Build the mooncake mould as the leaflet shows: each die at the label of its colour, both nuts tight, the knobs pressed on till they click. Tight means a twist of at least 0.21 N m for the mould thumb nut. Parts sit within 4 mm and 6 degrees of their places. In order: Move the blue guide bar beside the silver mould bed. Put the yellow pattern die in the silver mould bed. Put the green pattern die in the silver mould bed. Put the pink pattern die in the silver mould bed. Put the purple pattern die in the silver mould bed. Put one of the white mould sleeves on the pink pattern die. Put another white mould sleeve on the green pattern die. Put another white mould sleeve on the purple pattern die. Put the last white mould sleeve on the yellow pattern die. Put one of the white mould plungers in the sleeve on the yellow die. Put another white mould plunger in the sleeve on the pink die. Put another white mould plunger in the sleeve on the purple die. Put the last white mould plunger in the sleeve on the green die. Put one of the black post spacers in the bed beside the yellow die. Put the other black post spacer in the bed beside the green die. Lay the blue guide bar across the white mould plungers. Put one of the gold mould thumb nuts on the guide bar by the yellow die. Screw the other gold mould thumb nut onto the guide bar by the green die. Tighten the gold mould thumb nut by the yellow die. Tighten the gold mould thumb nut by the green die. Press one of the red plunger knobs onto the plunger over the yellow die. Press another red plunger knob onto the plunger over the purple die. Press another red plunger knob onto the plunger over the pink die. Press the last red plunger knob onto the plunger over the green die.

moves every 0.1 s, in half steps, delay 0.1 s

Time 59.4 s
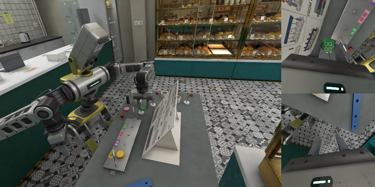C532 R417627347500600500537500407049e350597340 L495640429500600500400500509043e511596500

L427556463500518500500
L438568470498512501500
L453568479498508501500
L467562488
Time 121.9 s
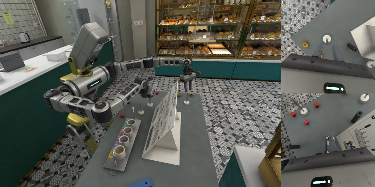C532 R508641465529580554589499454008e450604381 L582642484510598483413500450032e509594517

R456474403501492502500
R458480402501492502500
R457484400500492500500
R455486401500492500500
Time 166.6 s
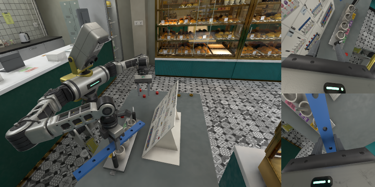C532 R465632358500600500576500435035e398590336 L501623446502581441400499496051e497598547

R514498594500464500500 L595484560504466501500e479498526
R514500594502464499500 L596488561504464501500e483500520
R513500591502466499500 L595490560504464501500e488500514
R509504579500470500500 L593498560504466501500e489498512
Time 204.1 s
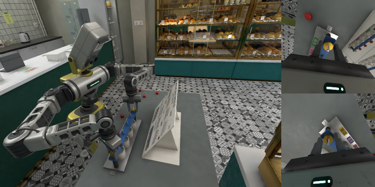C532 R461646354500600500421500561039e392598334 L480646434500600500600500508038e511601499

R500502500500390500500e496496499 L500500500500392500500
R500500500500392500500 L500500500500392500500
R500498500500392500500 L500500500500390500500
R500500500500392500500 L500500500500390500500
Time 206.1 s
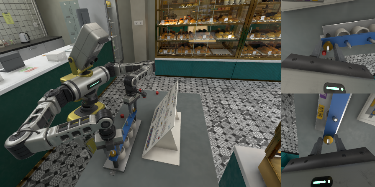C532 R461646353500600500593500536039e392599334 L480646434500600500453500412038e510597499

R500504500500392500500 L501502502500392500500
R500502500500392500500 L502500499500392500500
R500500500500392500500 L500500500500392500500
R500500500500392500500 L500500500501392502500
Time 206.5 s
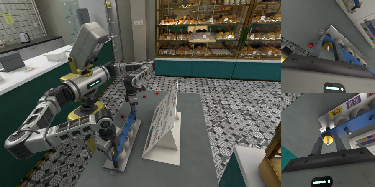C532 R461646354500600500537500593039e392599334 L481646434500600500534500406038e510595499

R500500500500416500500e502496499 L500500500501416502500
R500500500500460500500 L500500500500460500500
L498500501500490500500
hold
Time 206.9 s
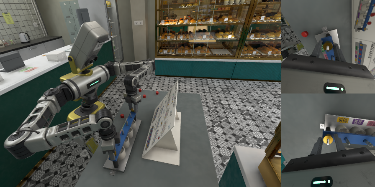C532 R461646354500600500489500599039e392599334 L480646434500600500574500433038e510595500

hold
R500498500500500500476 L500500500500500500476
hold
R500500500
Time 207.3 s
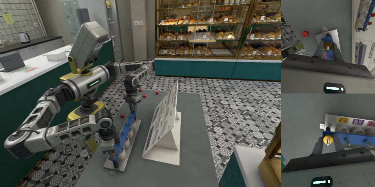C532 R461646354500600500489500599029e392599334 L480646434500600500574500433028e510595500

hold
R500500500500524500500 L500500500500526500500
R500500500500568500500 L500500500500570500500
R500500500500600500500 L500500500500598500500
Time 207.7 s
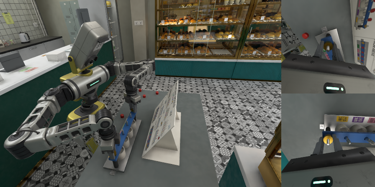C532 R461646354500600500503500600029e392599334 L480646434500600500563500422028e510595499

R500500500500608500500 L500500500500606500500
R500500500500608500500e500494500 L500500500500608500500e500504500
R500500500500608500500 L500500500500610500500
R500500500500608500500 L500500500500610500500
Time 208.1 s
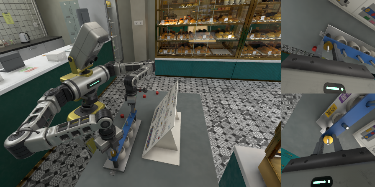C532 R461646354500600500575500566029e392599334 L480646434500600501487500401028e511596499

R499500498500610500500 L500500500498608501500
R499500498500610500500 L500500500498608501500
R499500498500608500500 L500500500500608500500
R499500498500608500500e498492501 L500500500499608498500
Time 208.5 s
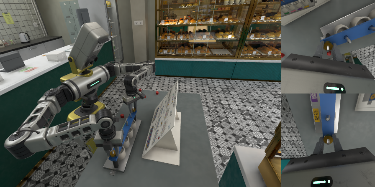C532 R461646354500600500598500479029e392599334 L480647434500600500412500452027e511598499

R499500498500610500500 L500500500500608500500
R499500498500610500500 L500500500500610500500
R499500498500608500500 L500500500500610500500e501498502
R499500498500608500500 L500500500500608500500
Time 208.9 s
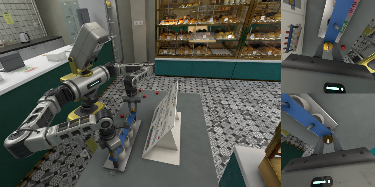C532 R462646354500600500550500413029e392598334 L480647434500600500405500533027e511599499

R499500498500608500500 L502500499500608500500
R500500500500610500500 L502500499500608500500
R500500500500610500500 L502500499498608501500
R498500501500608500500 L502500499498608501500
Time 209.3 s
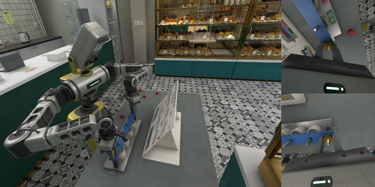C532 R462646354500600500479500402029e392598334 L480647434500600500451500587027e511599499

R498500501500608500500e498492501 L502500499500608500500
R498500501500608500500 L502500499500608500500
R500500500500608500500 L502500499498608501500
R500500500500608500500 L502500499498608501500e501496502
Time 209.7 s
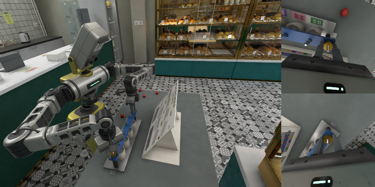C532 R461646354500600500409500458029e392598334 L480647434500600500540500591027e511601499

R500500500500610500500 L502500499498610501500
R500500500500610500500 L502500499498610501500
R500500500500608500500 L502500499498608501500
R500500500500608500500e500496500 L502500499498608501500
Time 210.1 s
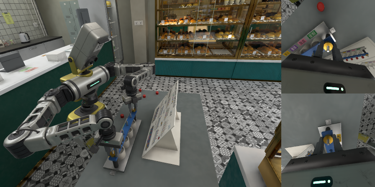C532 R461646353500600500404500530029e392598334 L480647434500600500591500541027e511601499

R500500500500608500500 L502500499500608500500
R500500500500584500500 L502500499500584500500
R500500500500540500500 L502500499500540500500
hold
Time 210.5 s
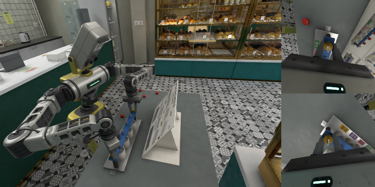C532 R461646354500600500444500583029e392598334 L480647434500600500597500474027e511601499

hold
R500500500500500500510 L500500500500498500512
hold
hold
